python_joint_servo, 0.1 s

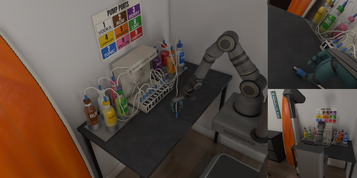R joints 4 31 13 130 -57 -19 38, 421 146 45, -9 15 -98, 85 53 0, 23, tips 13 21 105, 20 57 105, 6 58 105. Torso joints 577. Base. Camera -150 1048 1072, 56 -55 -62, -75 -65 -11
arm.servo_j([0.062, 0.539, 0.235, 2.263, -0.996, -0.336, 0.663])
arm.gripper.move(0.023)
arm.move_thumb(0.013, 0.021, 0.105)
arm.move_index(0.020, 0.057, 0.105)
arm.move_middle(0.006, 0.058, 0.105)
torso.move(0.577)
base.move(0.000, 0.000, 0.000)

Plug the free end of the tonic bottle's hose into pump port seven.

arm.servo_j([-0.016, 0.650, 0.152, 2.232, -0.847, -0.408, 0.509])
arm.gripper.move(0.024)
arm.move_thumb(0.013, 0.022, 0.105)
arm.move_index(0.020, 0.058, 0.105)
